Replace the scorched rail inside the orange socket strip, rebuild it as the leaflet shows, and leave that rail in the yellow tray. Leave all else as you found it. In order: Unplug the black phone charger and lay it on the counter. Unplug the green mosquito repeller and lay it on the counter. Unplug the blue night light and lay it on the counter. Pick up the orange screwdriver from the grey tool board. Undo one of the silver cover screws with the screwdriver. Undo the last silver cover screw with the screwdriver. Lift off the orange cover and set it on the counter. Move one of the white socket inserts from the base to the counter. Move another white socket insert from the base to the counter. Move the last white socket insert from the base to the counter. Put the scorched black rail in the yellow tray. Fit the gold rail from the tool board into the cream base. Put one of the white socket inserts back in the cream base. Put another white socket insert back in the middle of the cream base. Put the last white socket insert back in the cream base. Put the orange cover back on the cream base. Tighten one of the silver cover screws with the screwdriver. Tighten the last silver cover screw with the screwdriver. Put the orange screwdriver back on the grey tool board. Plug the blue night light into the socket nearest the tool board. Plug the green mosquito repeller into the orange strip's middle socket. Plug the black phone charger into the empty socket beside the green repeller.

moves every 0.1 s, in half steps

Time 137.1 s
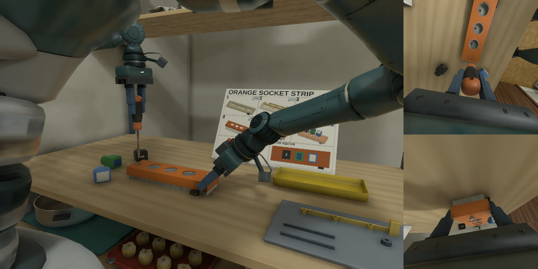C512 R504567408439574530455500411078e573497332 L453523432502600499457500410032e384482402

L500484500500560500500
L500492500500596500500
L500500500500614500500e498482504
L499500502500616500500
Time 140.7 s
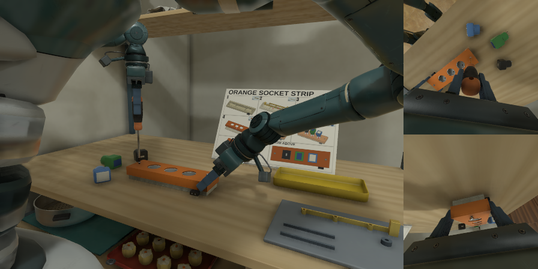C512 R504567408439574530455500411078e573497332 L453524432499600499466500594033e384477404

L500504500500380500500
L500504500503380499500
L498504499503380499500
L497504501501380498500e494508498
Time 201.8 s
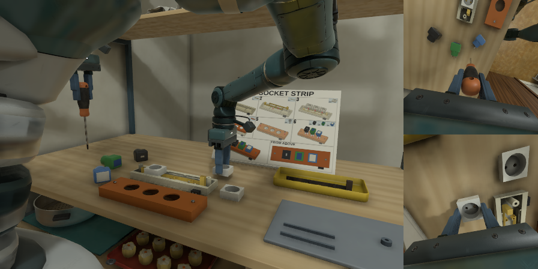C512 R517565429500600500456500410045e547487364 L413514435502600500461500408032e351457389

R474440494
R442456489
R412474483
R396488479
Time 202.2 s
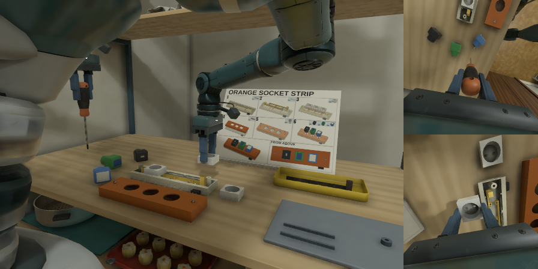C512 R502556426500600500456500410045e546483366 L413514435502600500461500408032e351457389

R392494479e453496524
R396500479
R406502481
R436518487
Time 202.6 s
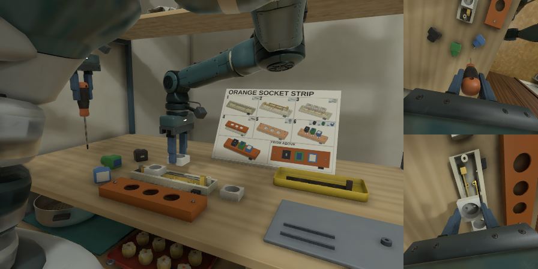C512 R482557422500600500456500410045e535484371 L412514435502600500461500408032e351457389

R468530493
R490522498
R498508499
hold
hold
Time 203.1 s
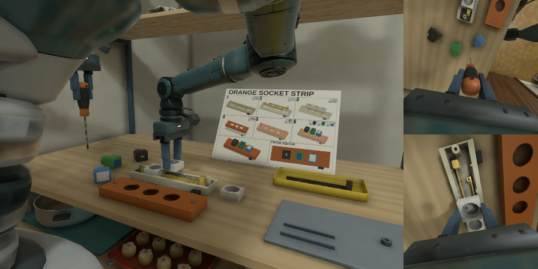C512 R479560421500600500456500410045e532486371 L413514435502600500461500408032e351457389

hold
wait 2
R500506500500500506500
R498514499497500514500
R498518499494500519500
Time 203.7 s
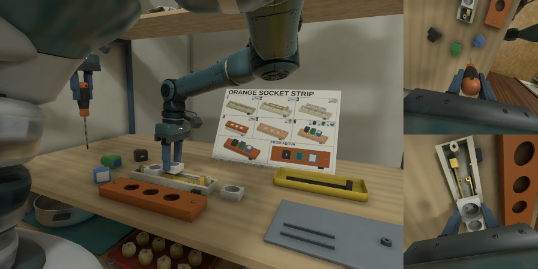C512 R479562421493600498456495410045e533488371 L413514435502600500461500408032e351457389

R497516501497500518500
R499514502500500511500
R500512500
R501508503
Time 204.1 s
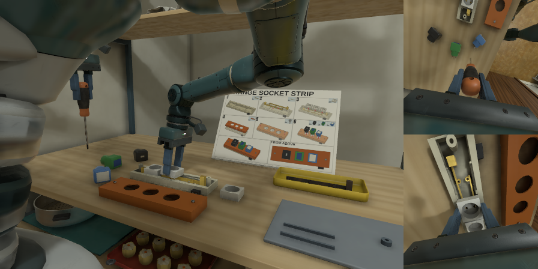C512 R479565421486599497456491410045e535491369 L413514435502600500461500408032e351457389

R502504505503500499500
R501502503509500495500
R503502499514502493500
R503502497509502493500
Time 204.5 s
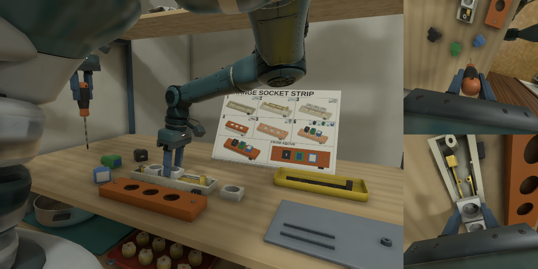C512 R479566422490599504455499411045e536491369 L413514435502600500461500408032e351457389

R505502498502500494500
R503504499496500490500
R501506498492500484500
R498506499493500486500
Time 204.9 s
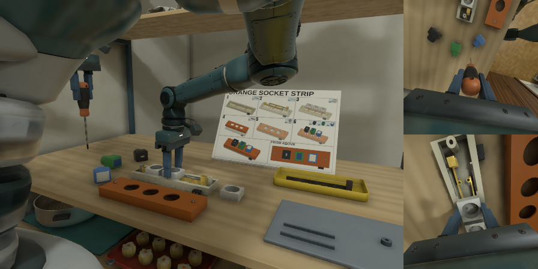C512 R480567421498600500456500410045e532490370 L413514435502600500461500408032e351457389

R497504501495500491500
hold
R500502500501500498500
hold
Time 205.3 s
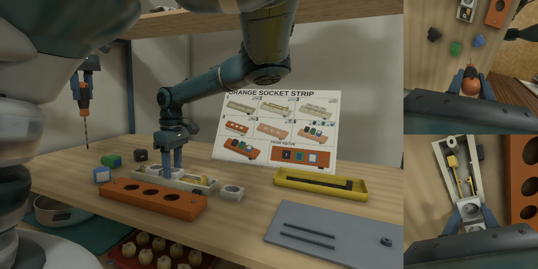C512 R480567422501600499455500410045e529490371 L413514435502600500461500408032e351457389

hold
R500502500500500500517
hold
R500502500
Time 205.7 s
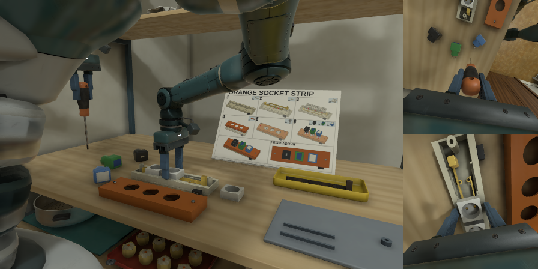C512 R480567422501600499455500410062e529490371 L413514435502600500461500408032e351457389

hold
R500496500
R500478500e505482504
R503460499
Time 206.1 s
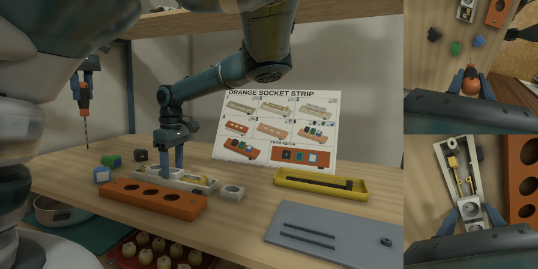C512 R480564422501600500455500410062e530489371 L413514435502600500461500408032e351457389

R517450490
R536452480
R563468468
R584490454
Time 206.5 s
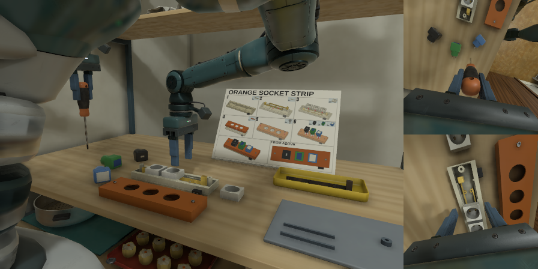C512 R489556416501600500455500410062e540484369 L412514435502600500461500408032e351457389

R595502448499500502500e594488450
R596506446
R596506446
R593506447
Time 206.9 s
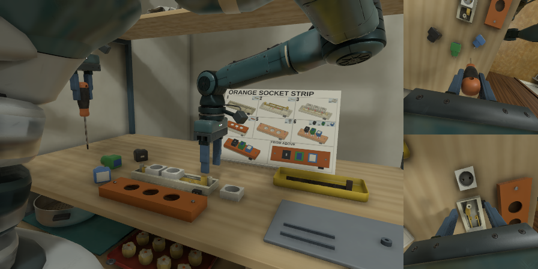C512 R510557405500600500455500410062e560482357 L413514435502600500461500408032e351457389

R581504456
R561504467500500500500
R534502481
hold
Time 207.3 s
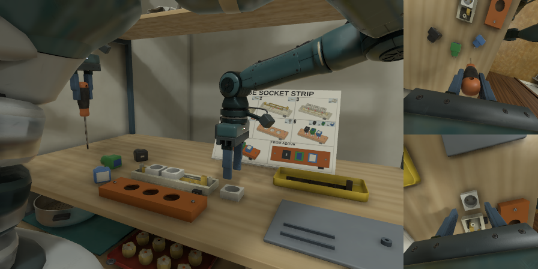C512 R520558399500600500456500410062e569481347 L413514435502600500461500408032e351457389

R500500500
hold
hold
R500516500
